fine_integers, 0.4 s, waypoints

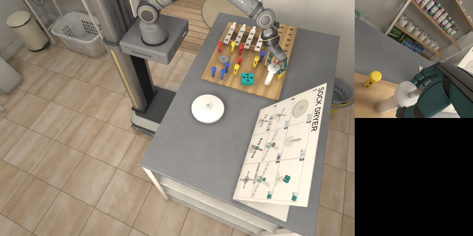R 669 -28 972, 1 0 -100, 86 -51 1, 45, tips 12 10 105, 17 68 105, 3 67 105. Base. Camera 595 -787 1717, -26 43 -87, 91 40 -7
66933,-2775,97198,27287,15469,61,4470,1239,998,10454,1746,6759,10538,307,6697,10521,0,0,0

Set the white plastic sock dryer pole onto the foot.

66889,-2836,101738,27299,15467,29,2970,1360,2761,10250,1686,5591,10416,329,6052,10423,46,49,0
